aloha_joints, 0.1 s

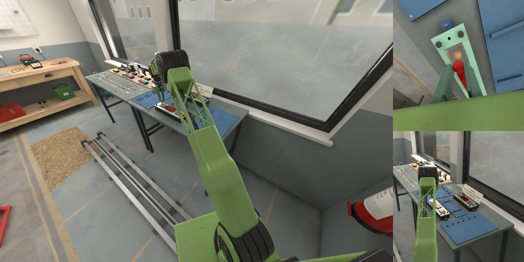R joints -10 54 59 0 69 -17, 1061 176 921, -3 -1 -100, 46 -89 -1, 23. Torso joints 546. Base. Head -16 42. Camera 20 172 1474, 71 -20 -67, -28 -96 0
[-0.175, 0.935, 1.035, -0.003, 1.205, -0.297, 0.22, 0.546, 0.000, 0.000, 0.000, -0.279, 0.735]

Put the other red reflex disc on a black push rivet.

[-0.195, 1.004, 0.906, -0.002, 1.232, -0.417, 0.13, 0.546, 0.000, 0.000, 0.000, -0.280, 0.735]
